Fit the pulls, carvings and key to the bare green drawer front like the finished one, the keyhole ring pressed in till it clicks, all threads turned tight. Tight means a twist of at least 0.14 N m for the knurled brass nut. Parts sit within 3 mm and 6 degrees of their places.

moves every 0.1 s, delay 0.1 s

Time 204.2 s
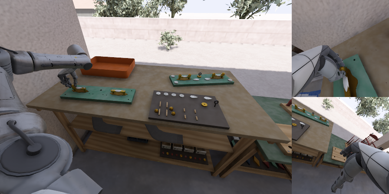C539 R652555270500600500549500587103t509490633i525612635m507613635r489613631e610484166 L377602411500600500600500508013t516465634i525437635m507435635r489456566e382532327 E529539

L500498499500516500500t500491497r500499497
L500498499500526500500t500489497m500505498r500499497
L500498499501536500500t500489497i499506498r500499497
L499499499501545500500t500488497r500499497
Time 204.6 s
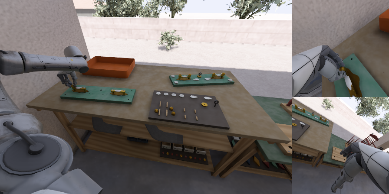C539 R652555270500600500549500587103t509490633i525612635m507613635r489613631e610484166 L377602411500600500596500472013t516465634i525437635m507436635r489455562e377528320 E529539

L499499498500550499500t500487496m499506498
L500498498500552499500t501486496r500499499
L500499499501551499500t500487496i499506498
L500499499501551499500t500487496
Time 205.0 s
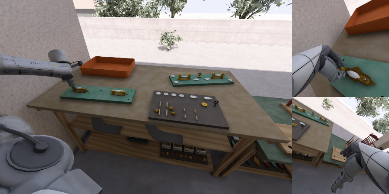C539 R652555270500600500549500587103t509490633i525612635m507613635r489613631e610484167 L378602411500600499552499414012t516465634i525437635m506436635r489454560e371520307 E529539

L499499499500547499500t500487496
L499499499501539499500t500488496
L499498499501533499500t500488497i499507498
L499498499500532499500t500488497
